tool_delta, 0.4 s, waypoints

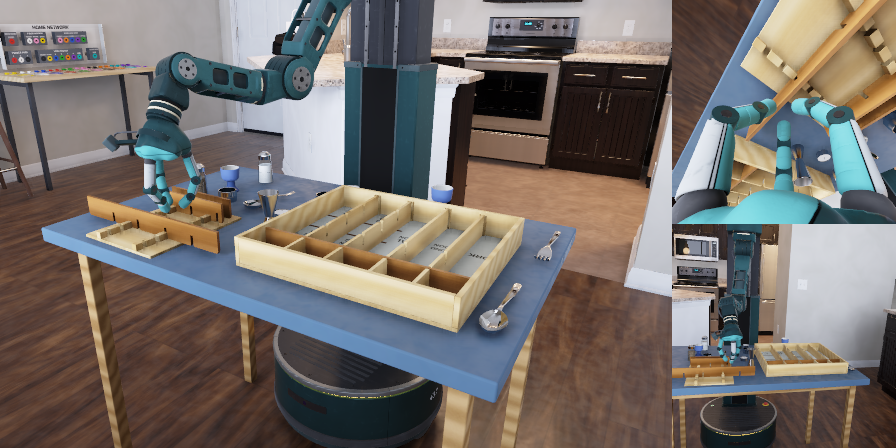R -315 324 954, 2 100 5, 37 -6 93, 23, tips 0 -19 152, 17 10 153, -17 10 152. Base. Camera 415, 0 36 93, 100 -1 0

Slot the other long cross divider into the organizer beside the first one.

R572521508507499520499t500500500i500500500m500500500
